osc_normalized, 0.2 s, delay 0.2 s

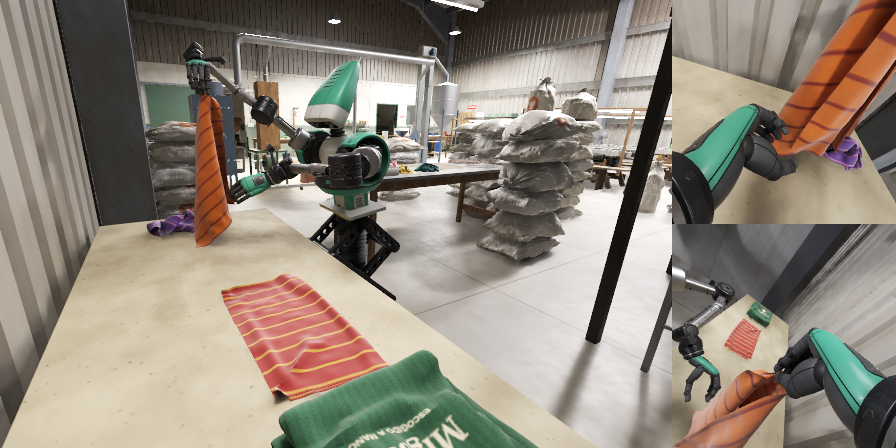R 541 -89 1372, 2 34 -94, 5 94 34, 0, tips 15 36 123, 21 47 125, 4 45 124, -13 47 122, -28 49 110. L 465 -28 1013, 28 -77 -57, -94 -33 -1, 40, tips 15 -20 124, 21 -74 125, 4 -75 125, -13 -75 122, -28 -77 109. Base. Camera 755 1227 1268, -47 -83 -29, -87 49 1

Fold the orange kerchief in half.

[0.000, 0.000, 0.000, 0.000, 0.000, 0.000, 1.00, 0.000, 0.000, 0.000, 0.000, 0.000, 0.000, 0.000, 0.000, 0.000, 0.000, 0.000, 0.000, 0.000, 0.000, 0.000, 0.023, -0.052, -0.034, 0.000, 0.000, 0.000, 0.16, 0.000, 0.000, 0.000, 0.000, 0.000, 0.000, 0.000, 0.000, 0.000, 0.000, 0.000, 0.000, 0.000, 0.000, 0.000, 0.000, 0.000, 0.000]
